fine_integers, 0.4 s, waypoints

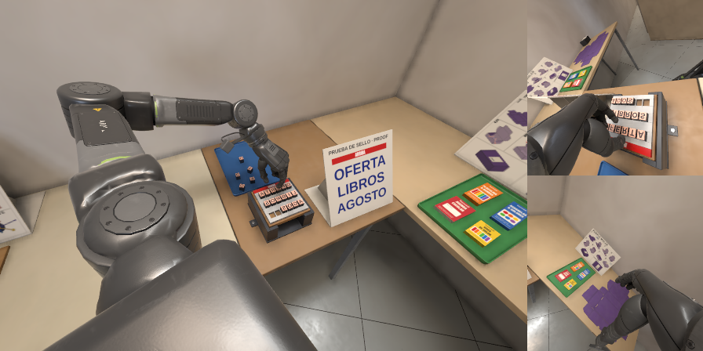R 539 -215 647, 0 0 -100, 100 0 0, 96, tips 15 -12 123, 21 106 124, 4 106 125, -13 107 122, -28 104 102. L 329 393 133, -1 -1 -100, -42 91 0, 14, tips 14 -26 124, 15 -67 126, 6 -44 71, -10 -41 62, -22 -39 57. Base. Head 52 47. Camera 41 65 625, 42 54 -73, 79 -61 0
53863,-21543,64665,22208,22202,-13,9600,1493,-1202,12307,2112,10564,12424,394,10632,12533,-1255,10667,12163,-2815,10435,10223,32851,39333,13263,6736,-30608,75,1422,1446,-2647,12436,1550,-6719,12571,596,-4419,7148,-1028,-4107,6177,-2159,-3888,5660,0,0,0,9120,8125

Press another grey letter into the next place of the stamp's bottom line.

53824,-21521,64674,22225,22236,-21,9600,1492,-1200,12307,2112,10562,12425,393,10631,12533,-1256,10666,12164,-2816,10434,10224,34585,48108,12263,17988,-25710,24,1388,1488,-2634,12425,1538,-6661,12571,608,-4384,7390,-1025,-4113,6495,-2122,-3925,5947,7,-1,6,9118,8124
